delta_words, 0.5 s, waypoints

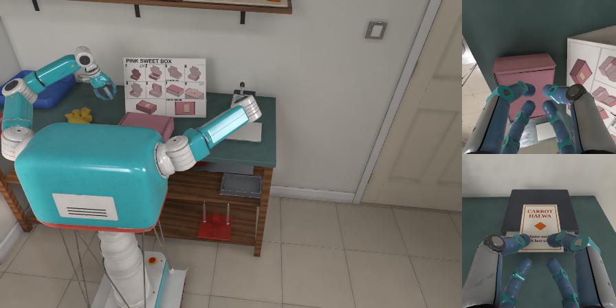R 86 901 1523, 11 51 85, 66 61 -45, 33, tips 0 -24 123, 23 0 123, 0 23 123, -23 0 123. L -533 783 1352, 26 95 17, -58 1 82, 18, tips 0 15 123, 16 0 123, 0 -16 123, -16 0 123. Base. Camera 983, 2 63 77, 100 -3 0

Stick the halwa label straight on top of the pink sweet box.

R right 2 away 12 tipaway 0 open 1t500500500i500500500m500500500r500500499 L right 0 open 1t500500500i500500500m500500500r499500500 B500500500
